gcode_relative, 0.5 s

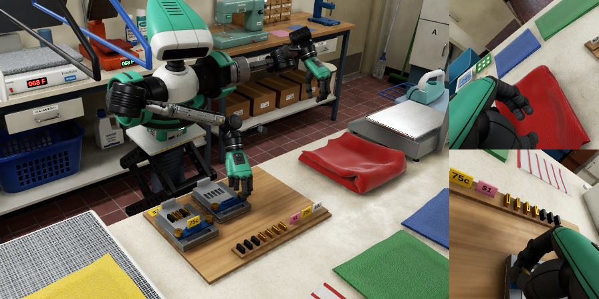R 544 -101 63, 1 2 -100, 89 -46 0, 0, tips 26 44 121, 23 56 124, 6 63 125, -10 43 57, -22 41 51. L 483 305 263, 1 0 -100, -100 0 -1, 24, tips 15 -28 124, 24 -66 125, 7 -66 125, -10 -40 66, -22 -39 60. Base. Camera 1346 -924 870, -64 59 -49, 67 74 2

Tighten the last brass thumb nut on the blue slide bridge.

T1 G91 G1 X0.6 Y0.0 Z3.9 A-0.1 B0.2 C0.8 S31.2
T1 M100 (thumb) -5.5 -17.4 2.7
T1 M100 (index) 1.1 11.6 1.2
T1 M100 (middle) 0.1 9.3 1.5
T1 M100 (ring) 0.1 -1.6 5.9
T1 M100 (little) 0.4 -1.8 5.1
M100 (base) -0.4 -0.1 0.0
